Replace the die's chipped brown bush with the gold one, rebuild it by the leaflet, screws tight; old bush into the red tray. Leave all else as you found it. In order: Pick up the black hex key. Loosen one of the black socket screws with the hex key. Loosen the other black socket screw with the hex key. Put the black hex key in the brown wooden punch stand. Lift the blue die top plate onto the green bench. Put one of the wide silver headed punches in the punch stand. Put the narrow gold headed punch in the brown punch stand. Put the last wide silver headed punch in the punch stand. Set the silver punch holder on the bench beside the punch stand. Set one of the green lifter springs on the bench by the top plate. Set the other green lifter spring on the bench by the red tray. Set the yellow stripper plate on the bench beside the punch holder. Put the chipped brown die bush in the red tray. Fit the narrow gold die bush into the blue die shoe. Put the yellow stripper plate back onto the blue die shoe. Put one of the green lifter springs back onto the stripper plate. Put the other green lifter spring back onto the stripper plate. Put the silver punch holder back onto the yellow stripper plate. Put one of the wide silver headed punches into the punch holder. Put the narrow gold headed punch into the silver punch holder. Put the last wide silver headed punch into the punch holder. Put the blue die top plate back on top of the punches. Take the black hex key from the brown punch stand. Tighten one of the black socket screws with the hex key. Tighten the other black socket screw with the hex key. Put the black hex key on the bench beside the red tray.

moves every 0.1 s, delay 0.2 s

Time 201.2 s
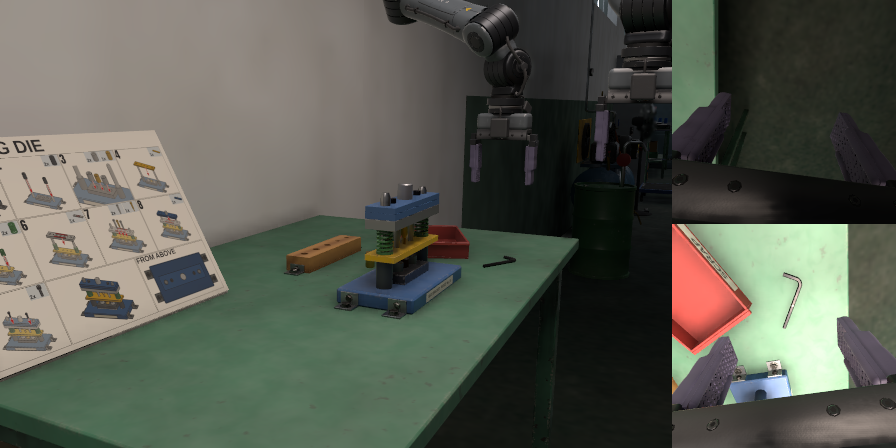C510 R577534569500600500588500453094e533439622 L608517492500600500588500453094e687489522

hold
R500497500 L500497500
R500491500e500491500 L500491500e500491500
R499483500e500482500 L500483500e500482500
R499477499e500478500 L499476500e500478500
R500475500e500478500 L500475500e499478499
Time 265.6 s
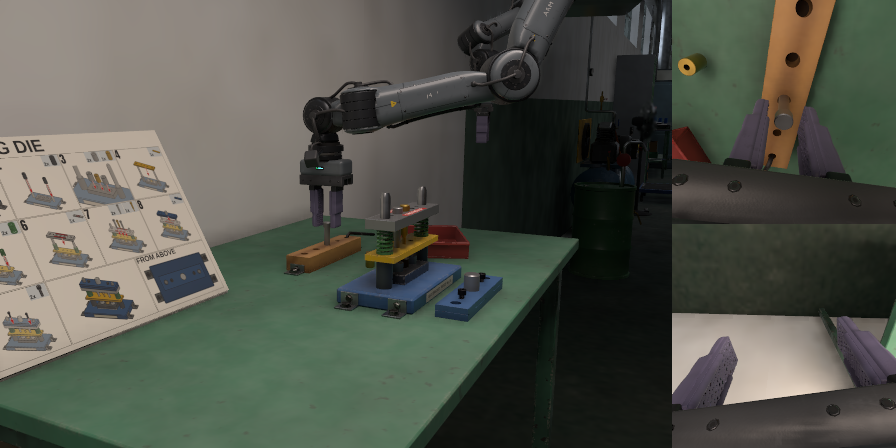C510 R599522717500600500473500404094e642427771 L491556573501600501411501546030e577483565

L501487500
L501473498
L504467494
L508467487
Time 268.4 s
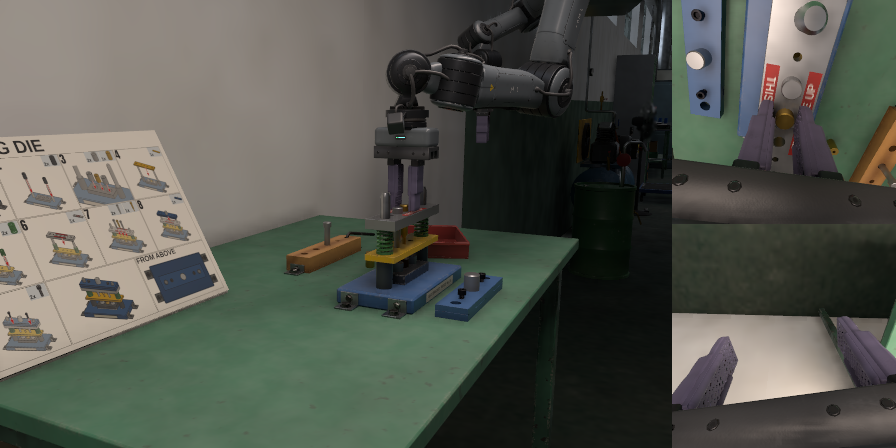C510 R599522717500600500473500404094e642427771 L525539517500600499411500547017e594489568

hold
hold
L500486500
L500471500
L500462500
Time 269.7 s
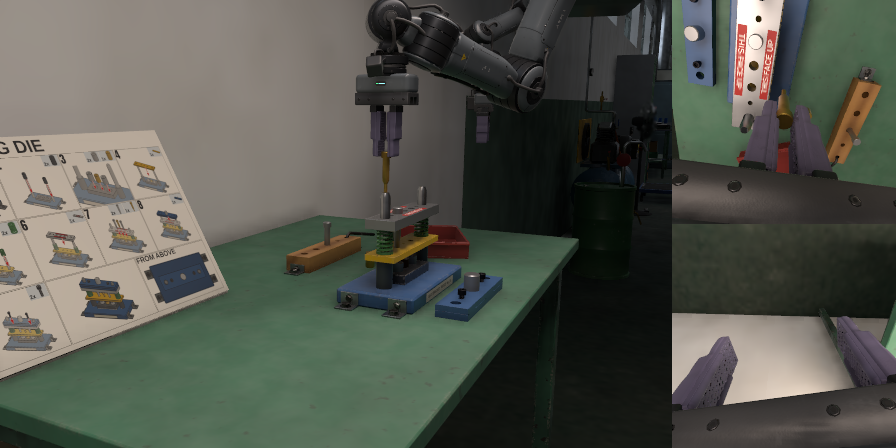C510 R599522717500600500473500404094e642427771 L515518529500600499412500547016e584486577

L467509539
L468514537
L469518536
L473524533
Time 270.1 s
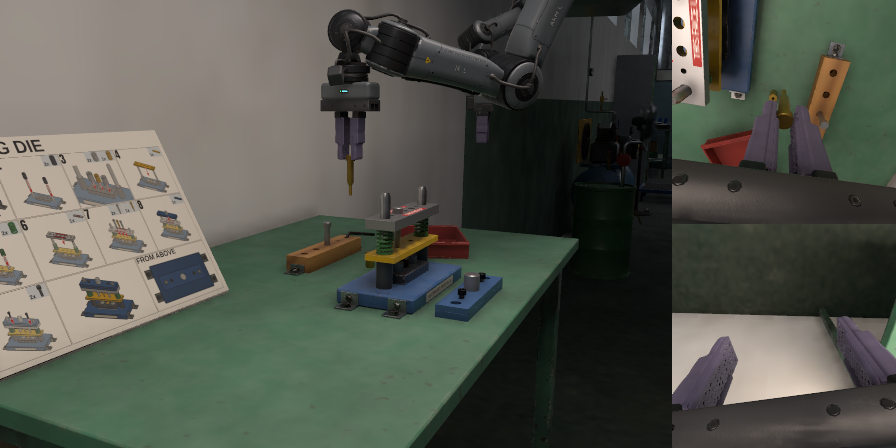C510 R599522717500600500473500404094e642427771 L501521546500600499412501547016e581485576

L476529528
L482533521
L487534514
L492533508
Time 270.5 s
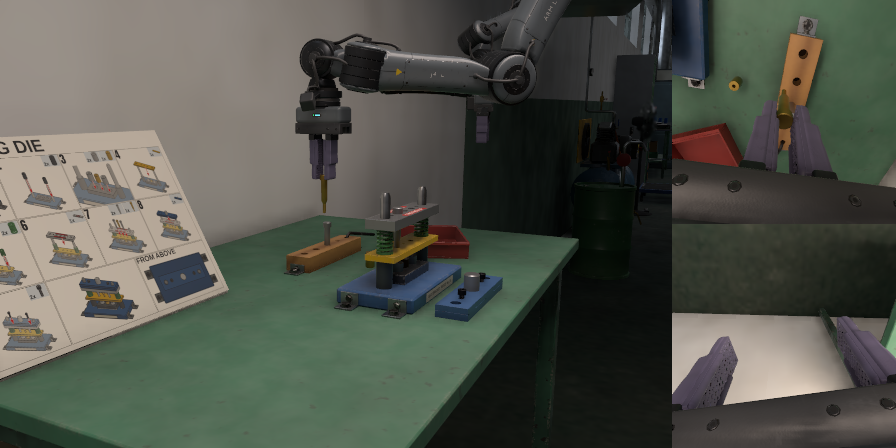C510 R599522717500600500473500404094e642427771 L489533560501600499412501547016e576483570

L496529503
L499517501
hold
hold
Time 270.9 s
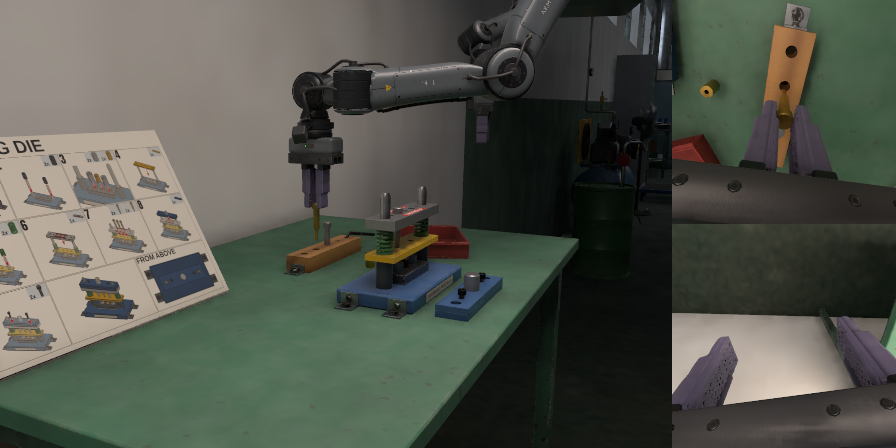C510 R599522717500600500473500404094e642427771 L487546563500600499411501547016e574482564

hold
L499508500499500500500
L498516500
L499521500499499500500
L499522500
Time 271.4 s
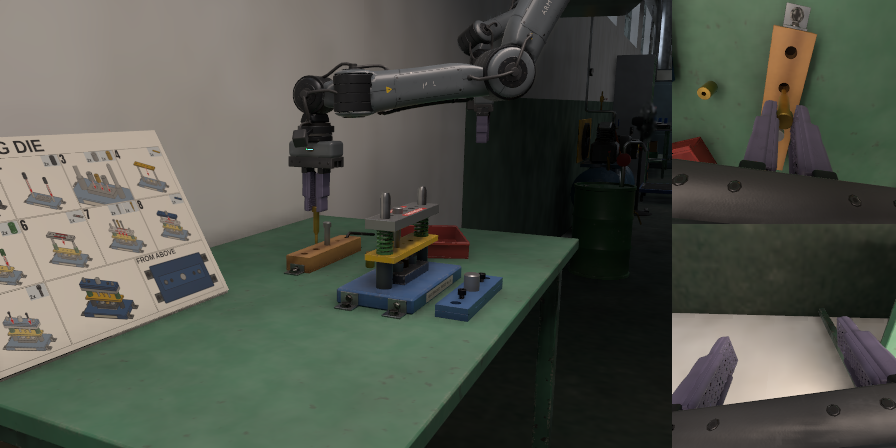C510 R599522717500600500473500404094e642427771 L486548563500600499412500547016e574482563

L500514500
L500504499
hold
hold
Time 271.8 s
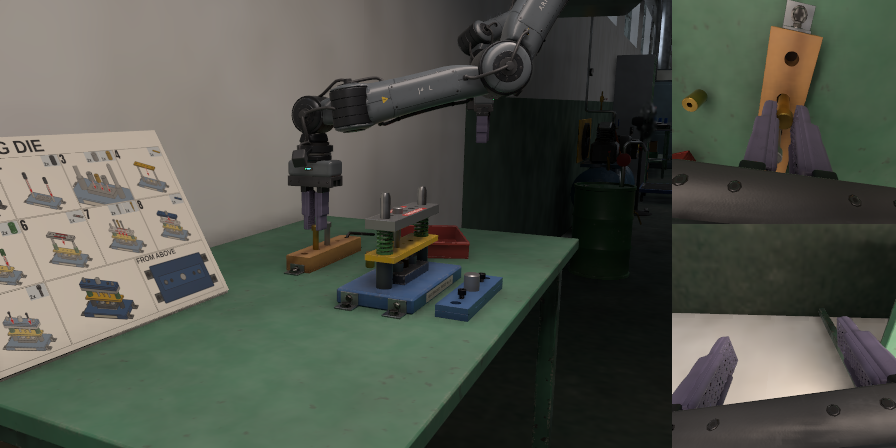C510 R599522717500600500473500404094e642427771 L486556563500600498411501546016e572481560

L500500500500501500514
hold
hold
hold
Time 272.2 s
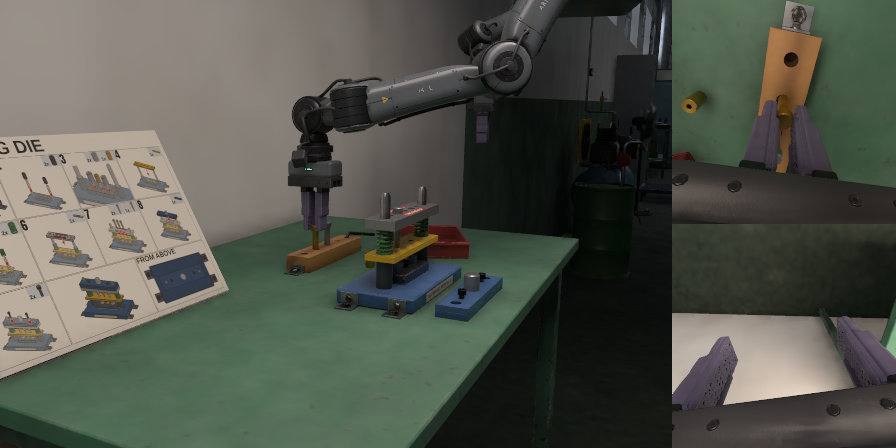C510 R599522717500600500473500404094e642427771 L486556563500600498411501547016e572481560

hold
hold
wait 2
L501485500
L502469498
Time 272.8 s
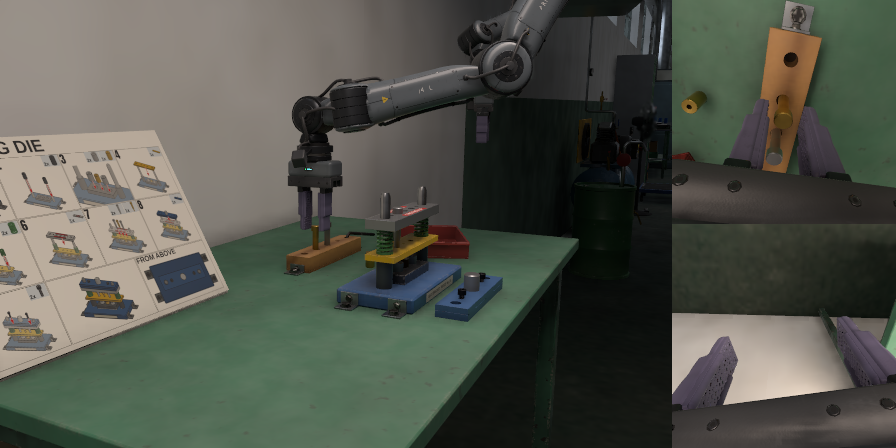C510 R599522717500600500473500404094e642427771 L486556563500600498411501547030e572481560

L506463491
L511464483
L518468473
L524473464
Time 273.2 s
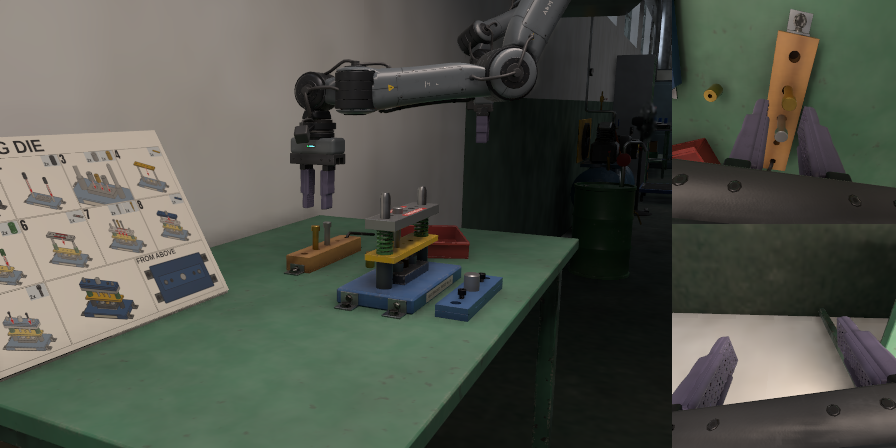C510 R599522717500600500473500404094e642427771 L488543560499600498411500547030e575482563

L528480458
L530486455501500499500
L531490455
L530492454
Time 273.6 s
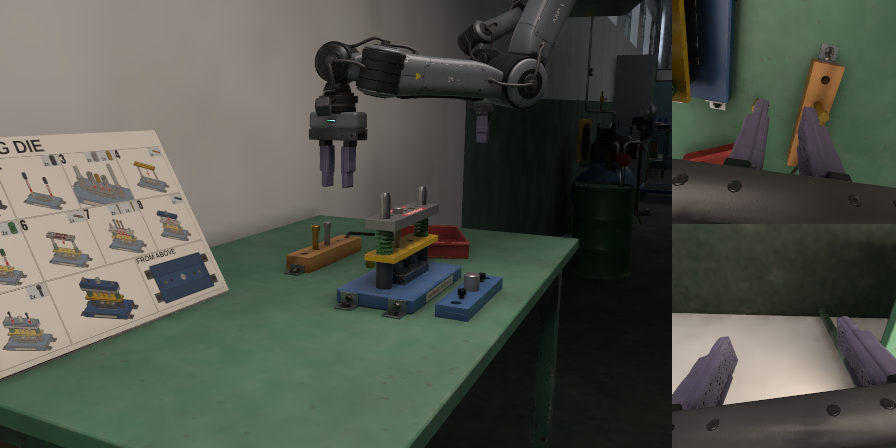C510 R599522717500600500473500404094e642427771 L498533544499600499411500547030e581485568

L530495454
L530498454
L529505457
L525512462500500500500
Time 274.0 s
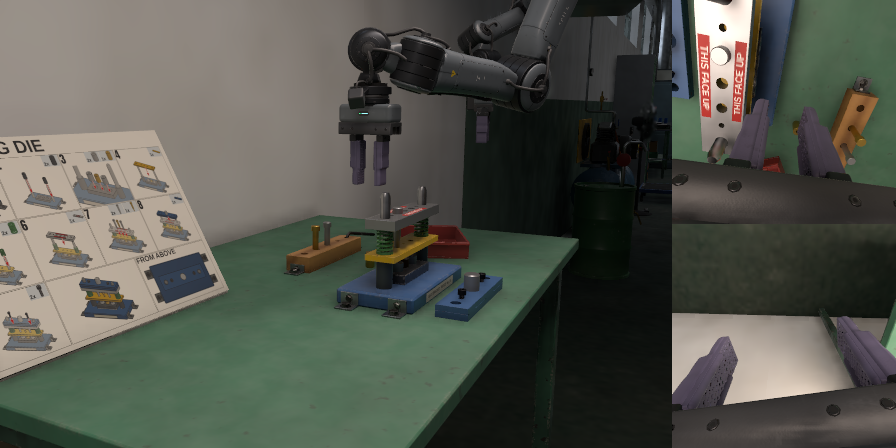C510 R599522717500600500473500404094e642427771 L512530524500600500411500547030e583486570

L516519476
L507523491
L501516499
L500506500
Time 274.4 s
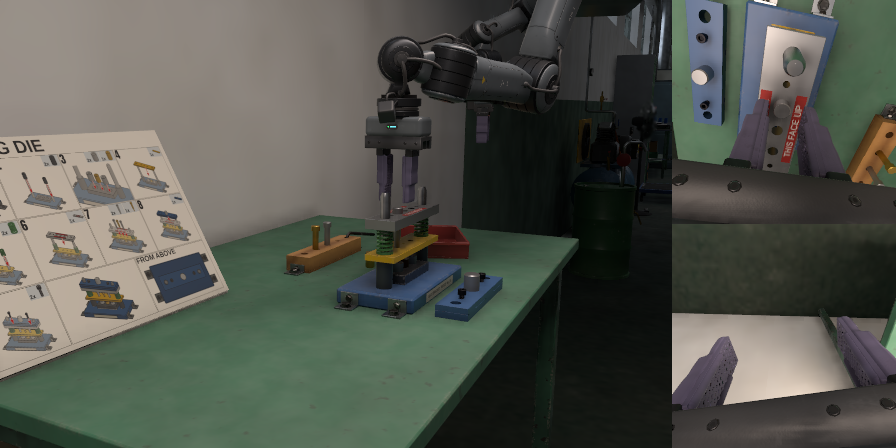C510 R599522717500600500473500404094e642427771 L521536511500600500411500547030e586487564

hold
hold
L500500500500500500470
hold
hold
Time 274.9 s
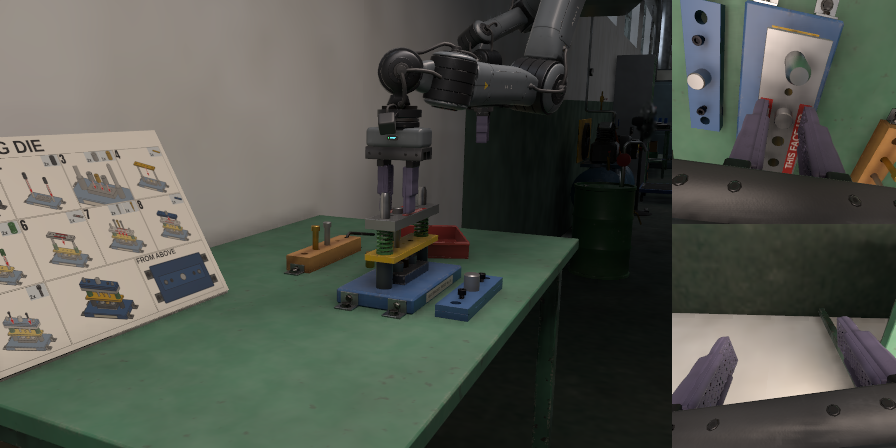C510 R599522717500600500473500404094e642427771 L521539511500600500411500546030e589488562

hold
hold
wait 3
L500486500
L500471500
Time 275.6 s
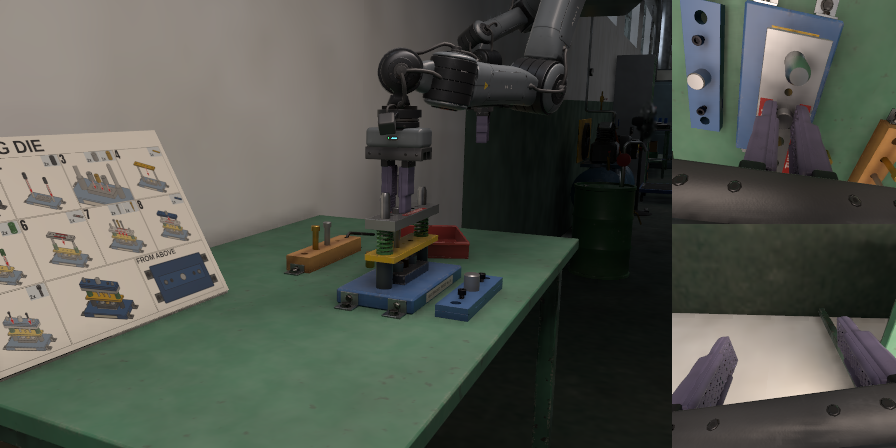C510 R599522717500600500473500404094e642427771 L521539511500600500411500547016e589487562

L499463501
L499462501e482494515
L497467504
L492476509
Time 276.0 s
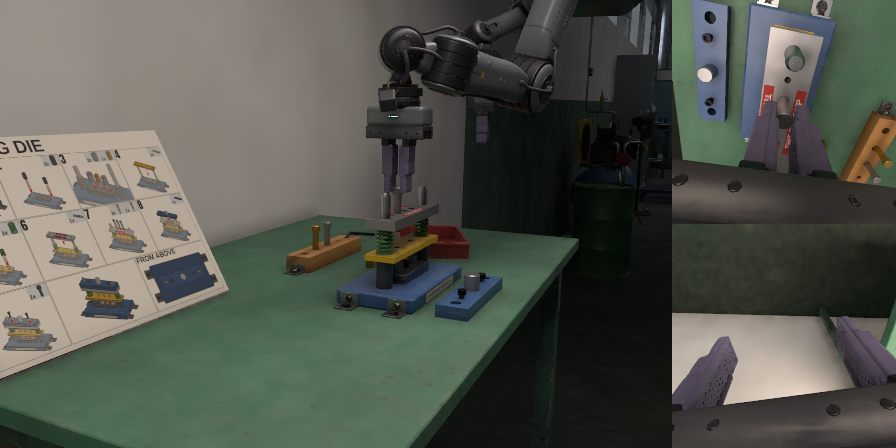C510 R599522717500600500473500404094e642427771 L521529511500600500411500546016e583486567

L482487520
L471496530
L466501536
L465503537
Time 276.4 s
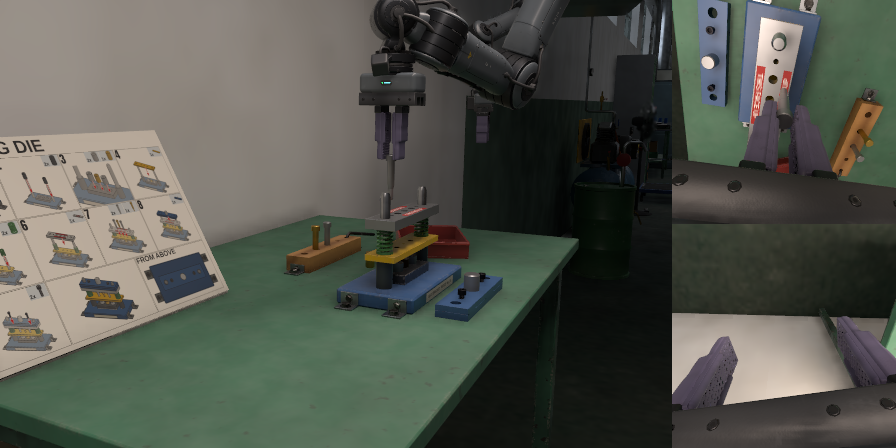C510 R599522717500600500473500404094e642427771 L517518515500600500411500547016e578484571

L465506537
L465509537
L466514536
L467519534
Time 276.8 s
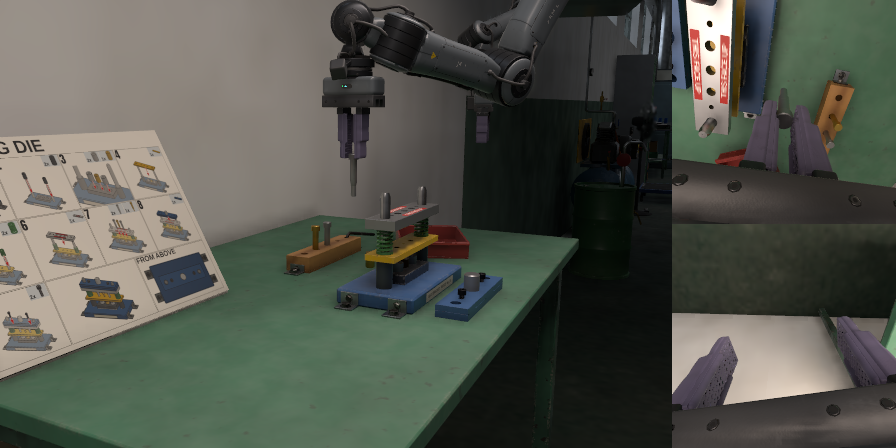C510 R599522717500600500473500404094e642427771 L502519531500600499411501546016e575483571

L471524530
L476528525
L482533519
L487535513
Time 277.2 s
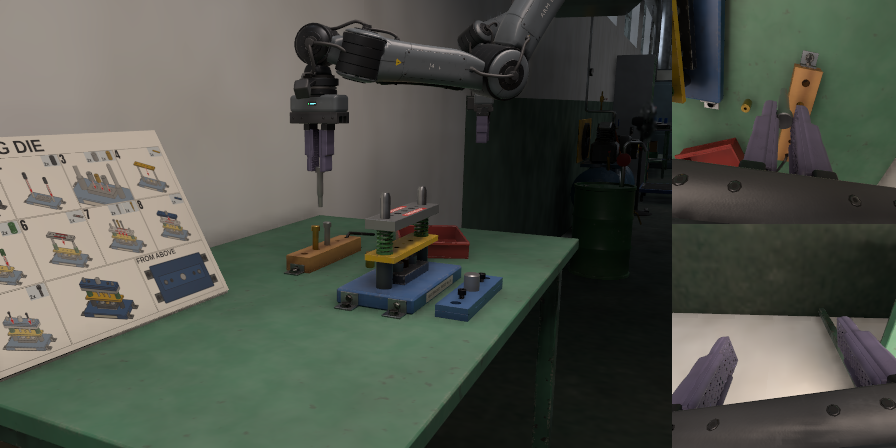C510 R599522717500600500473500404094e642427771 L487527546501600499412501547016e571481566

L492533507
L496528503
L499516501
L500505500
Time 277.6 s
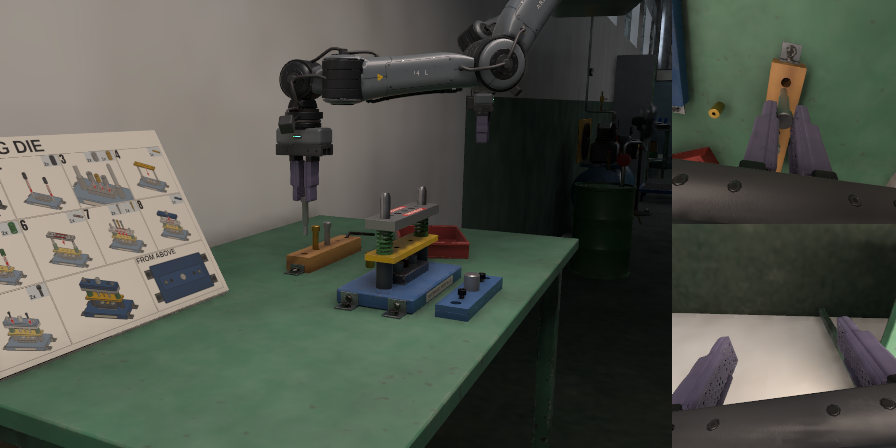C510 R599522717500600500473500404094e642427771 L481542553501600499411501547016e568478560

hold
hold
L500508500
L500517500
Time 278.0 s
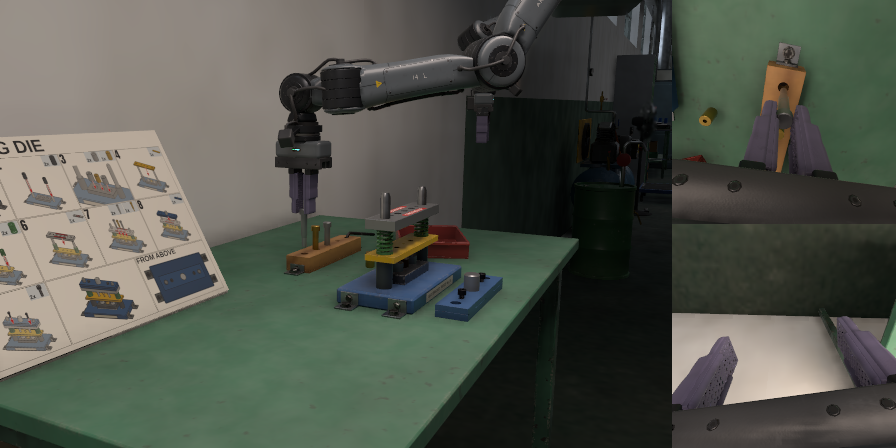C510 R599522717500600500473500404094e642427771 L481546553500600500411500546016e567478558

L500522500
L499522500
L499513500
L500504500
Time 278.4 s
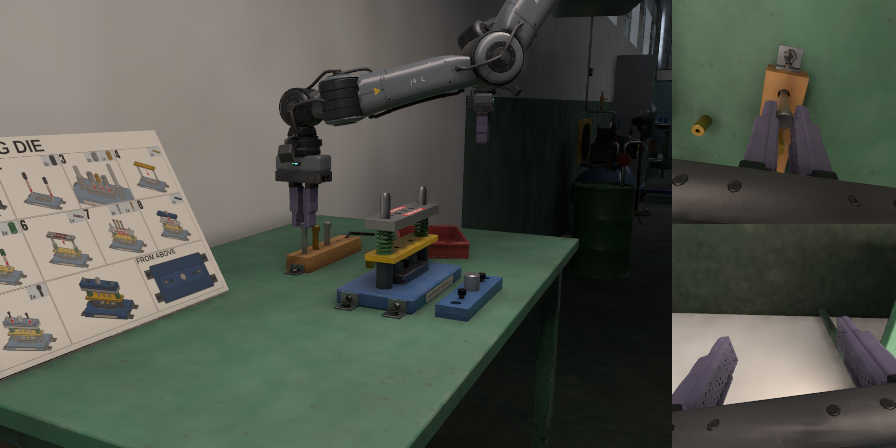C510 R599522717500600500473500404094e642427771 L481554553500600500412500547016e566477556

hold
hold
L500500500499500500514
hold
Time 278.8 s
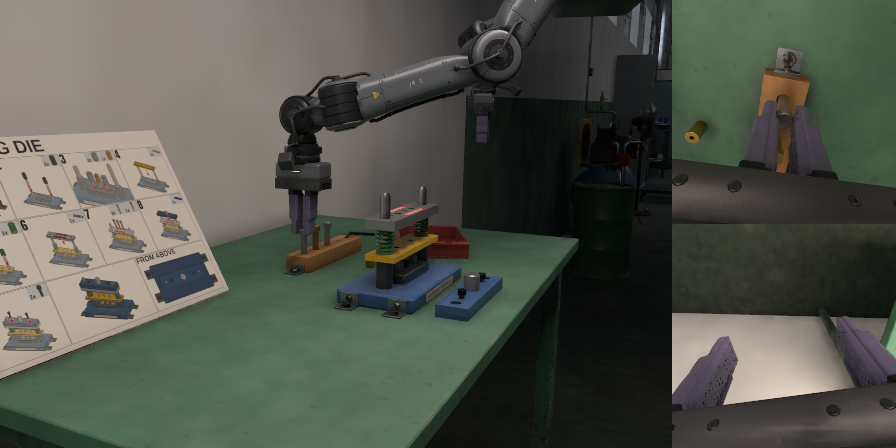C510 R599522717500600500473500404094e642427771 L481556553500600500411500547016e566476556

hold
hold
hold
L500500500
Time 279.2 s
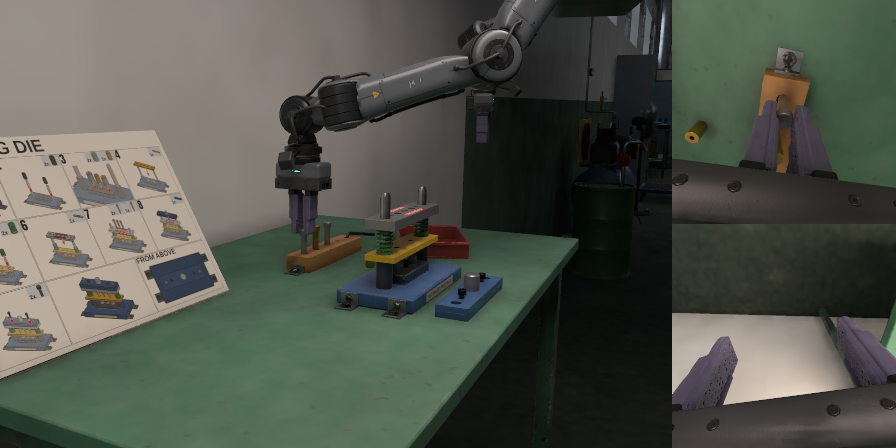C510 R599522717500600500473500404094e642427771 L481556553500600499411500547021e566476556

hold
hold
hold
L501486500500500500536
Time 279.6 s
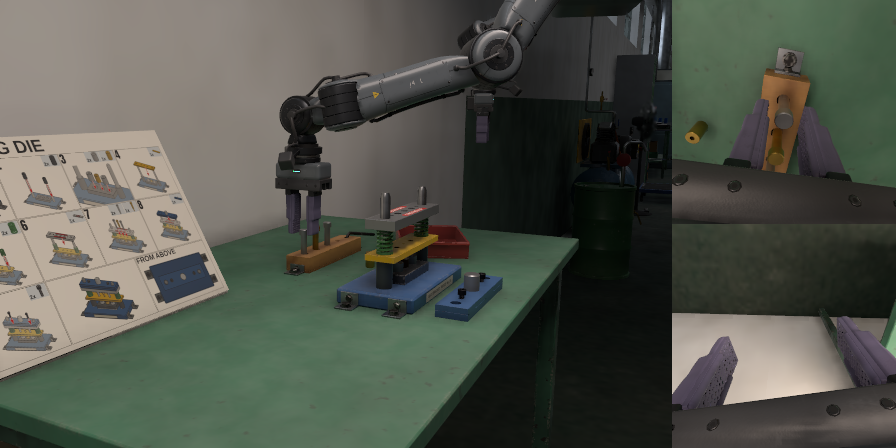C510 R599522717500600500473500404094e642427771 L481556553500600499411500547030e566476556

L502472499
L508469493
L516471487
L525474480
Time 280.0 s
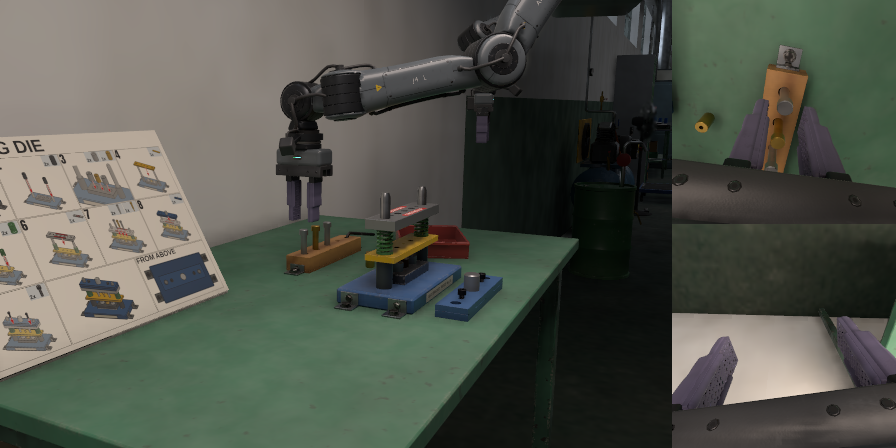C510 R599522717500600500473500404094e642427771 L482548552499600499411500547030e567477557

L532479474501500499500
L537485470
L540490468
L541493467
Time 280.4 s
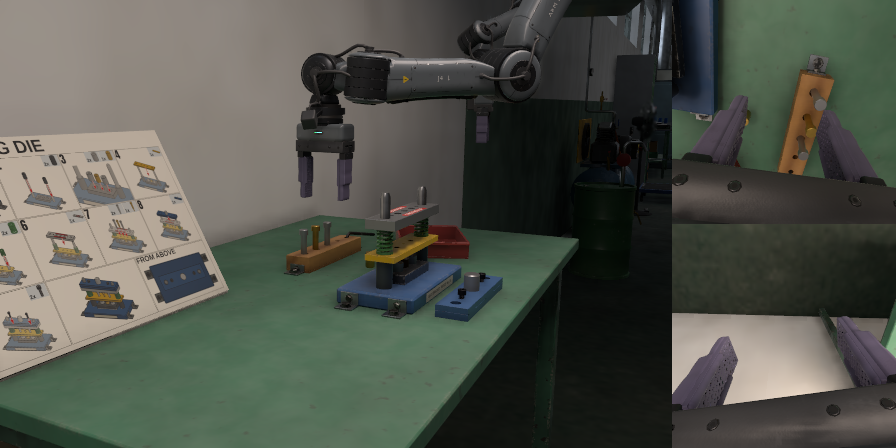C510 R599522717500600500473500404094e642427771 L493537543499600500411499546066e576483562

L540496467
L540498468e518506509
L539500468
L535506472
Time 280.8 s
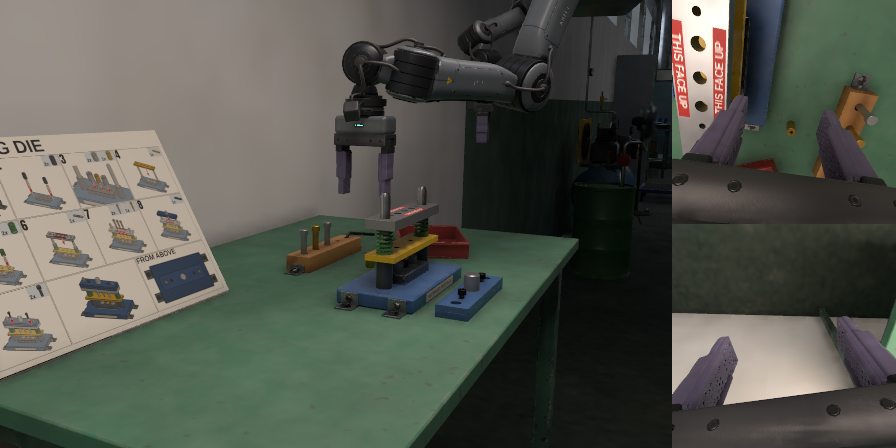C510 R599522717500600500473500404094e642427771 L510534529499600500411499546066e584486568

L527512478
L515518488
L505521496
L500514500
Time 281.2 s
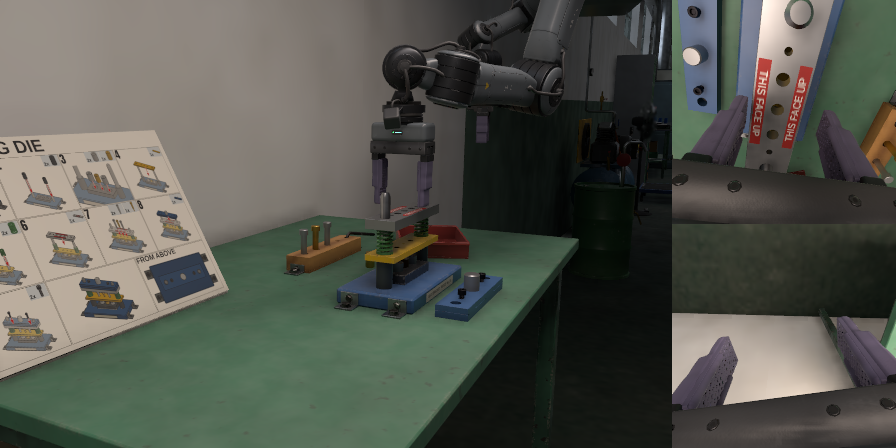C510 R599522717500600500473500404094e642427771 L524538518500600500411500546066e590488569

hold
L499500500
L500500500500500500460
L500500500500500500460
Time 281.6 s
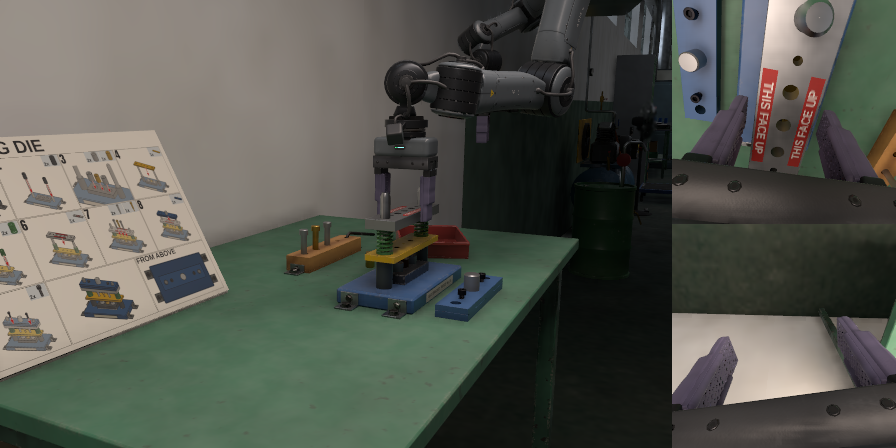C510 R599522717500600500473500404094e642427771 L524543517500600500411500546066e594489565

L500500500500500500460
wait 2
L500500500500500500460
L500500500500500500490
L500500500500500500490
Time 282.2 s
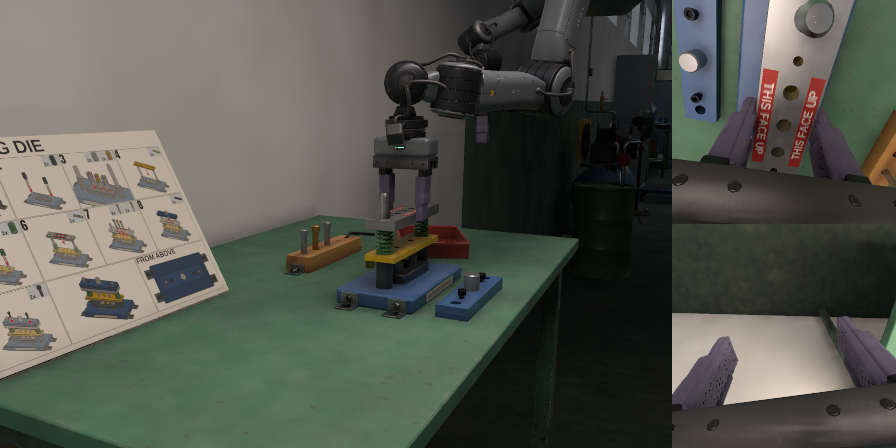C510 R599522717500600500473500404094e642427771 L525543517500600500411500546050e594489565

L500500500500500500490
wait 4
L500485500
L500469501
L499457500
L497453501
L486466503
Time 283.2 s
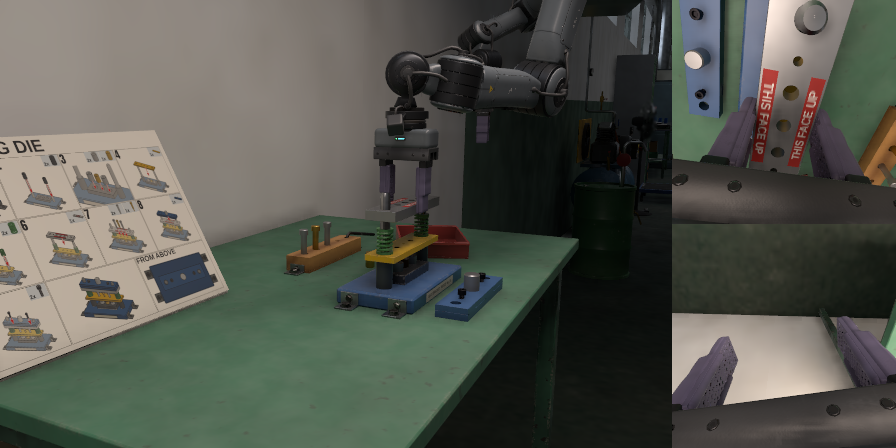C510 R599522717500600500473500404094e642427771 L525537517500600500411500546050e590488569

L471483505
L459496506
L453504508
L455513508
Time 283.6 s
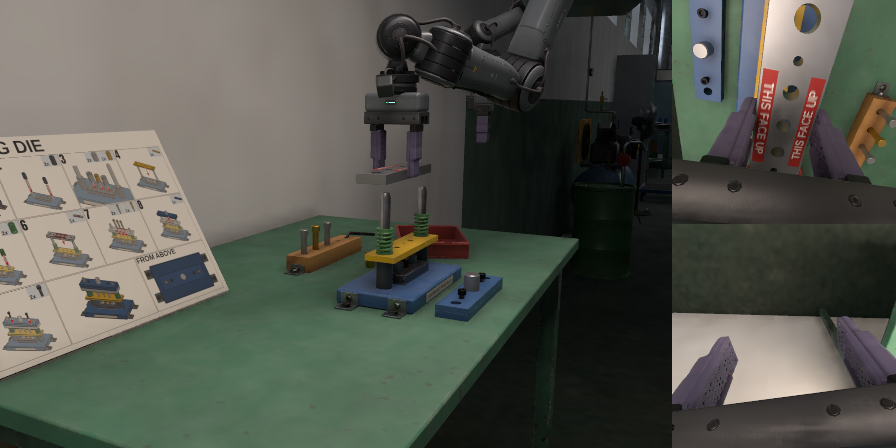C510 R600522717500600500473500404094e642427771 L519525519501600500411500546050e581485573

L461521507
L468529505
L473535505
L478540504
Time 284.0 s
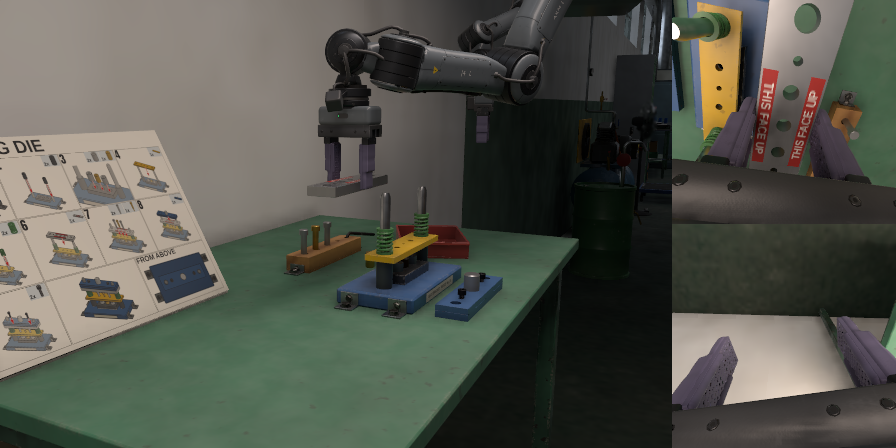C510 R599522717500600500473500404094e642427771 L500532523501600500411501546050e576482559

L483544503
L488547501
L492546500
L494538500
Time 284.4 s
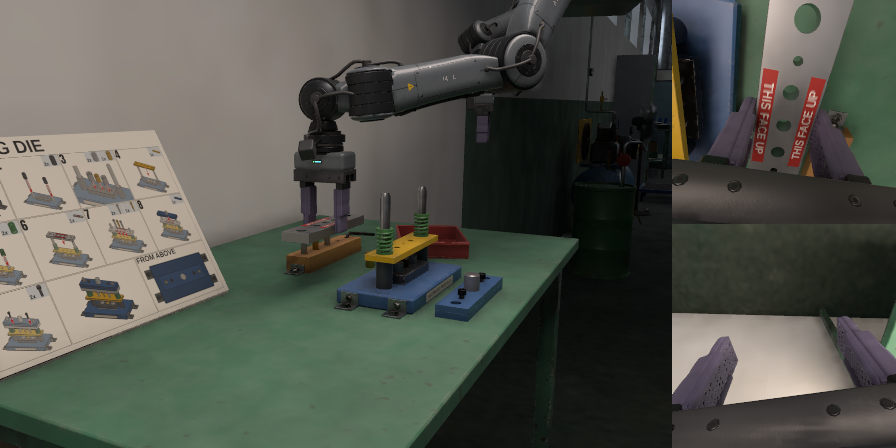C510 R600522717500600500473500404094e642427771 L491552525501600500411501547050e572477546

L495527499
L496513499
L496506499500500501516
hold
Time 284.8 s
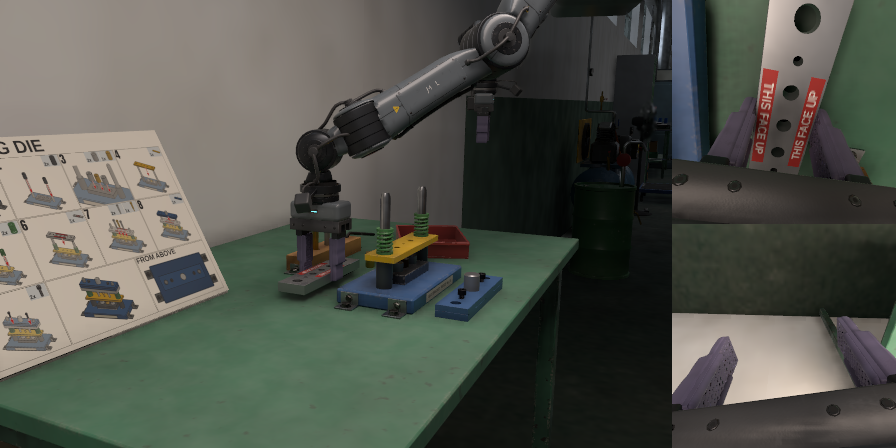C510 R600522717500600500473500404094e642427771 L490571525501600500411501546050e563470544

hold
hold
hold
hold
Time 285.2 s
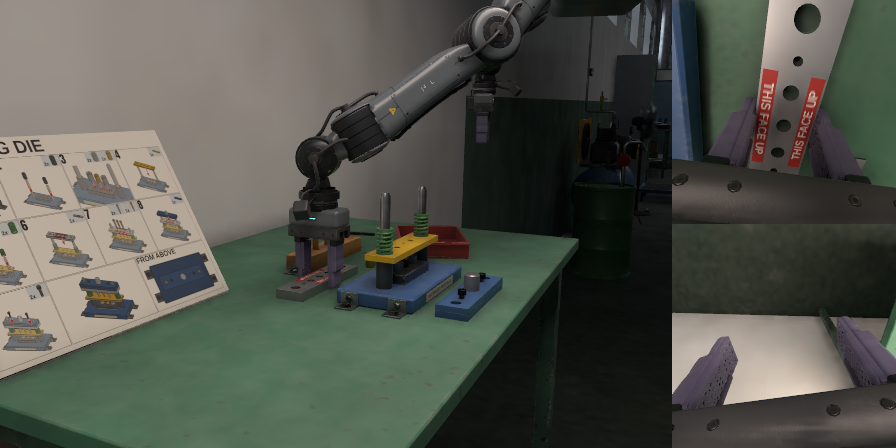C510 R599522717500600500473500404094e642427771 L489573524500600500411500546050e561469544

hold
hold
hold
L500486501e514511500
L500471501500500500477e523517499
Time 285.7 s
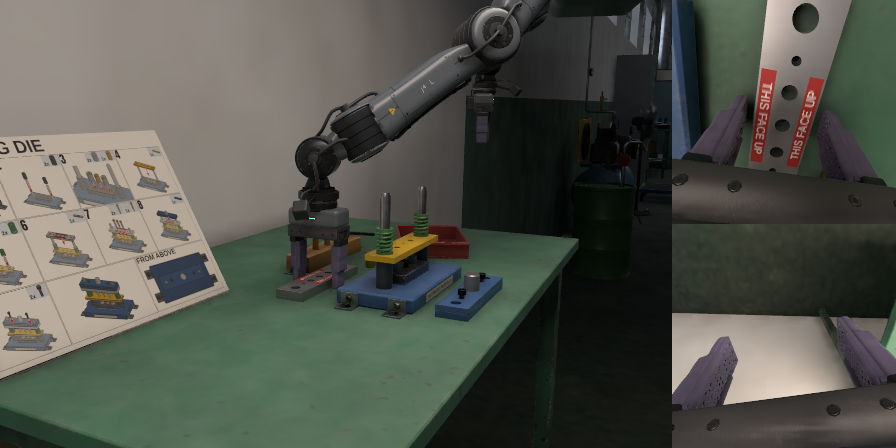C510 R599522717500600500473500404094e642427771 L489573525500600500411500546066e561469544

L502461499e523516500
L503453497e518513504
L506450495e514511509
L509452492e508509513
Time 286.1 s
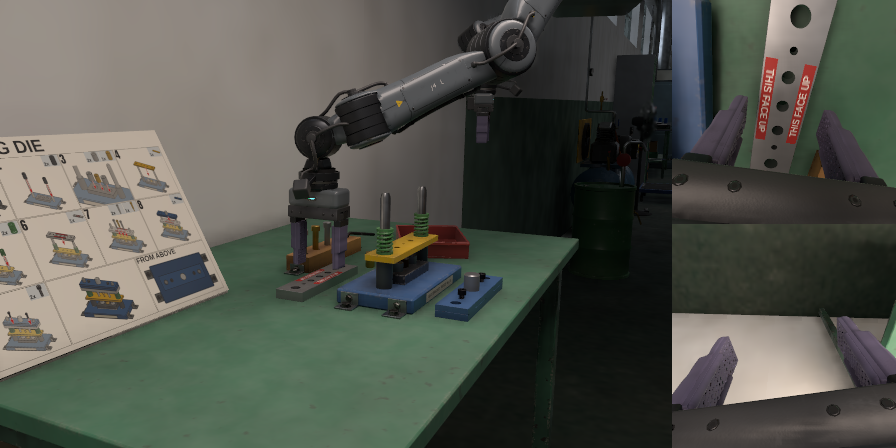C510 R599522717500600500473500404094e642427771 L489562525499600499411500546066e569475544

L513455487e503508517
L517458483
L523464479
L527470475
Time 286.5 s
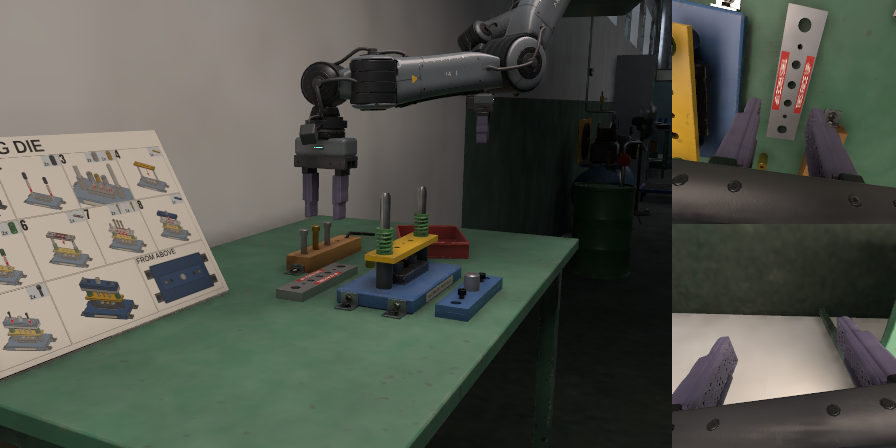C510 R599522717500600500473500404094e642427771 L492541521499600499411499546043e574479549

L531479471
L533488470
L531496471
L527503474
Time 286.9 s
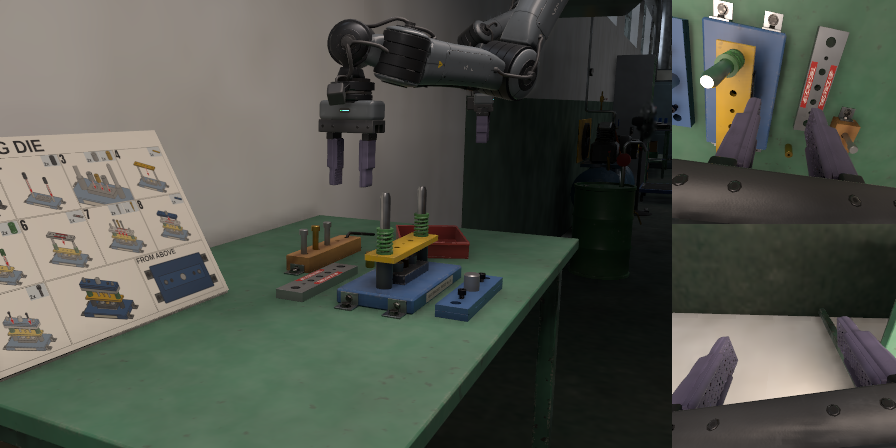C510 R599522717500600500473500404094e642427771 L504528510499600500411499546043e574481557

L517515483
L506527494
L501535500
L500538500
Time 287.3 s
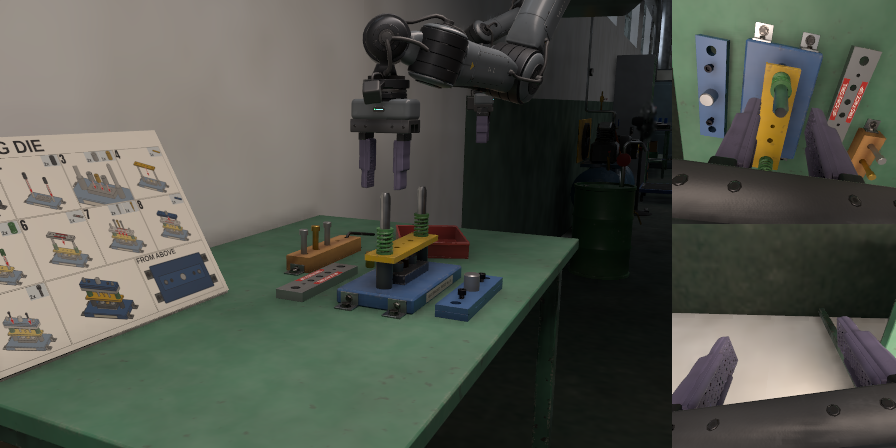C510 R599522717500600500473500404094e642427771 L515529500499600500411500546043e577482555

L500535500
L500528500
L500515500
L499505500
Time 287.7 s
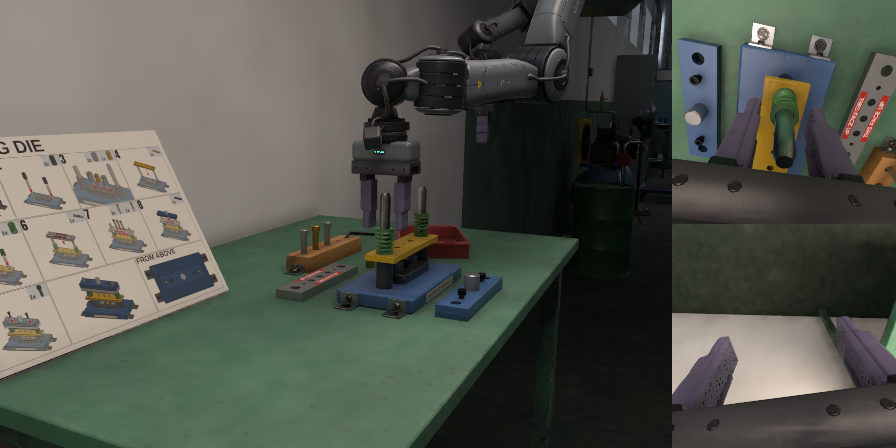C510 R599522717500600500473500404094e642427771 L515545500500600500411500546043e585483545

hold
L500500501500500500460
L500499500500500500460
L500500500500500500460
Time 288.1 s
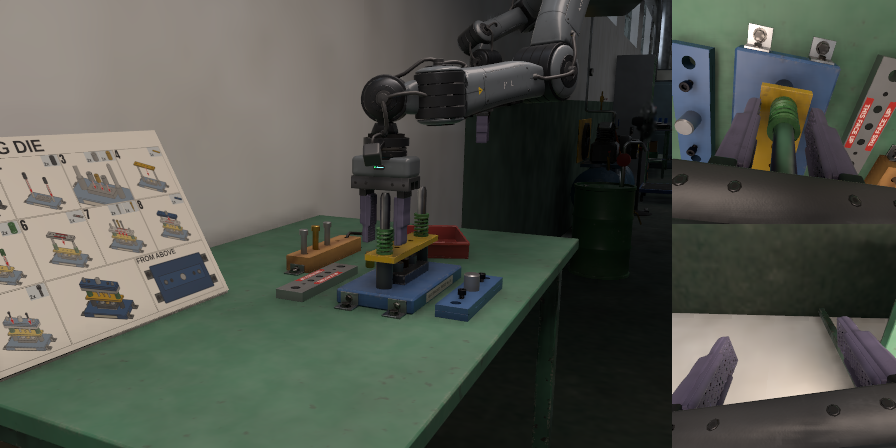C510 R599522717500600500473500404094e642427771 L515549500500600500411500546043e587483543

hold
hold
L500500500500500500472
hold
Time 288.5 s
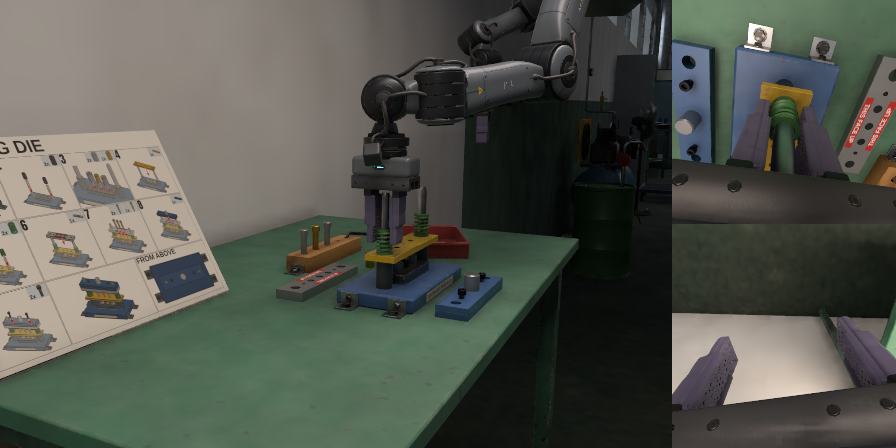C510 R599522717500600500473500404094e642427771 L515549500500600500411500546026e587483543

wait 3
L500486500
L500471500
L499461500
L499457500
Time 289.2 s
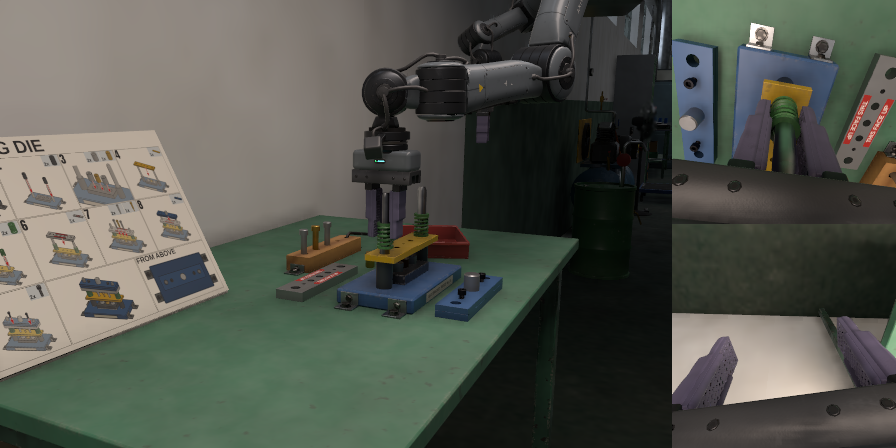C510 R599522717500600500473500404094e642427771 L515545500500600500411500546026e586483544

L500456500
L502461498
L507474489
L513488478
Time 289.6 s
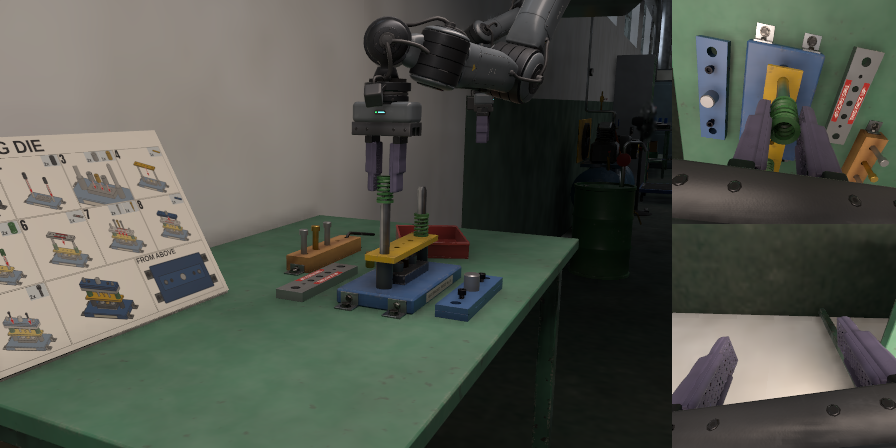C510 R599522717500600500473500404094e642427771 L515527500499600500411499546026e576482555

L518500468
L521510463
L520519464
L518527469
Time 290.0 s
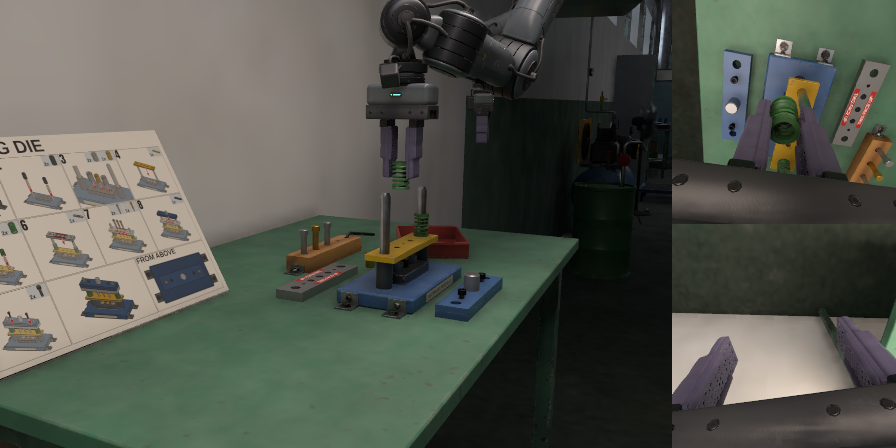C510 R599522717500600500473500404094e642427771 L521523489500600500411500546026e572480553

L514535475
L511541480
L508545485e529496472
L506548490e522494477
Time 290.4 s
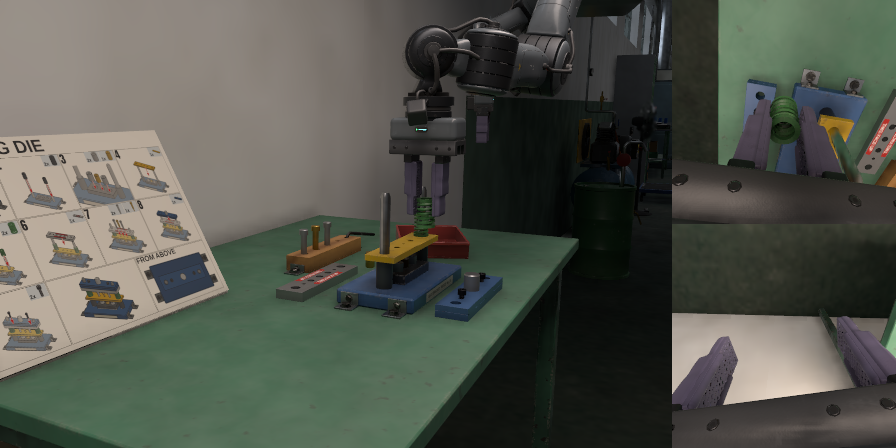C510 R599522717500600500473500404094e642427771 L529537476501600500411501546026e582479539

L503550494e513493480
L502548496e503492484
L501540498e496492490
L500530499e493493494
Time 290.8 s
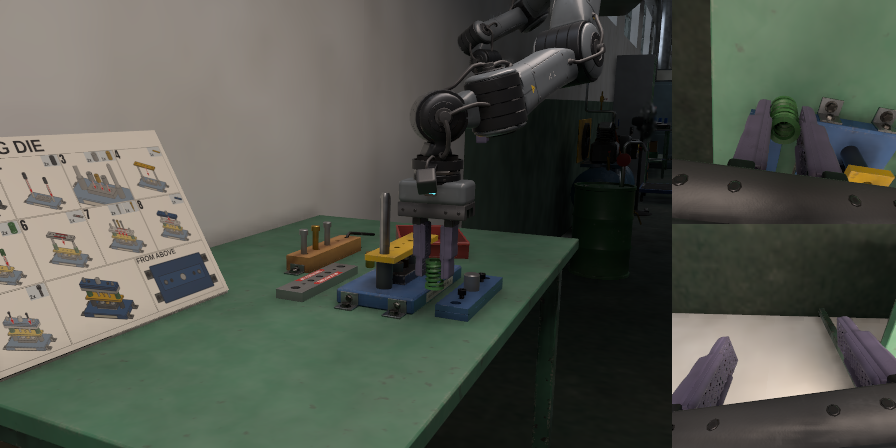C510 R599522717500600500473500404094e642427771 L531558472501600500411501546026e591476527

L499518500
L499507500500500500517
L500501501500500500500
hold
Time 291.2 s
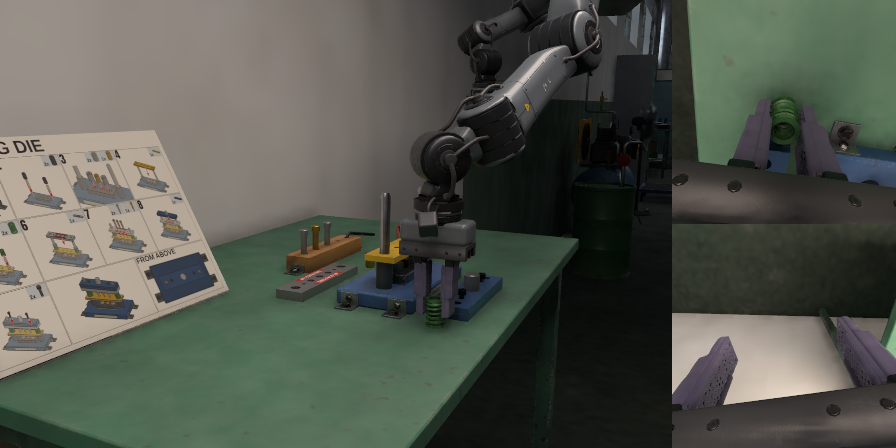C510 R599522717500600500473500404094e642427771 L531569471500600500411500546026e589473523

hold
L500501500
hold
L500500500
